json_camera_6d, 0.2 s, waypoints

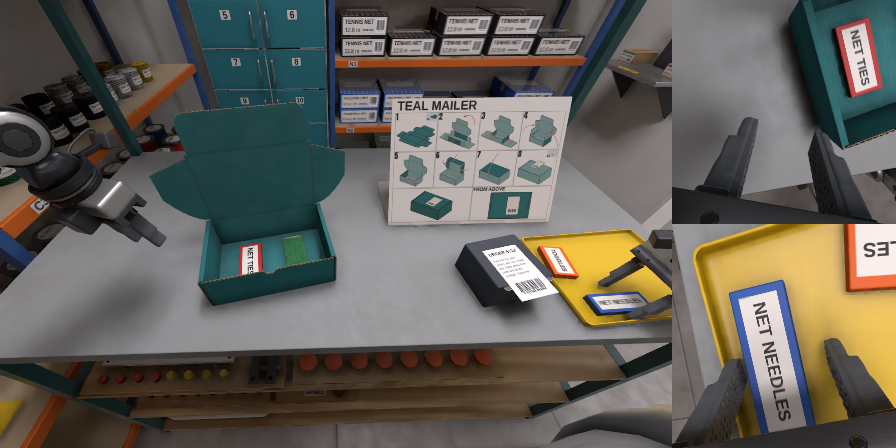R 562 144 534, -34 68 64, -6 -70 71, 61. L -323 20 460, 15 56 82, 95 14 -28, 40. Base. Head -15 45. Camera 500, 0 -71 -71
{"right": {"position": [0.562, 0.144, 0.534], "rotation": [-0.938, -0.204, -0.281, -0.061, -0.701, 0.711], "gripper": 0.061}, "left": {"position": [-0.323, 0.020, 0.460], "rotation": [0.269, -0.819, 0.507, 0.951, 0.142, -0.276], "gripper": 0.040}, "base": [0.000, 0.000, 0.000], "head": [-0.260, 0.784]}

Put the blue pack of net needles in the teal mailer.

{"right": {"position": [0.562, 0.144, 0.534], "rotation": [-0.938, -0.204, -0.281, -0.061, -0.701, 0.711], "gripper": 0.021}, "left": {"position": [-0.323, 0.020, 0.460], "rotation": [0.269, -0.819, 0.507, 0.951, 0.142, -0.276], "gripper": 0.040}, "base": [0.000, 0.000, 0.000], "head": [-0.259, 0.784]}
